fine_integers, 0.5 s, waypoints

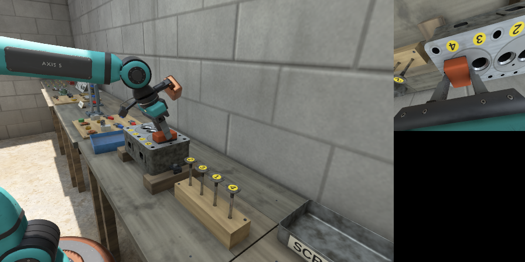R 485 -117 967, 39 -5 -92, 9 100 -1, 45. Camera 114 -705 1233, 62 70 -35, 76 -66 3
48529,-11661,96710,1176,27316,-407,4518

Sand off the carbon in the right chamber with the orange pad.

50139,-6475,96430,1106,27353,-315,3546
